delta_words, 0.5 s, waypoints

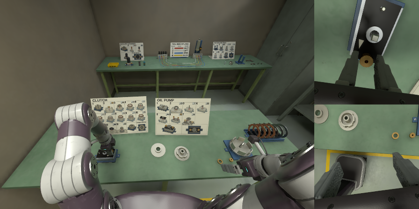R 335 531 212, -17 90 40, 96 5 28, 94. L -302 740 380, 1 100 -1, -15 1 99, 32. Base. Camera 1666, 0 66 75, 100 0 0

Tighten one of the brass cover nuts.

R right 0 L near 1 ccw 63 B500500500
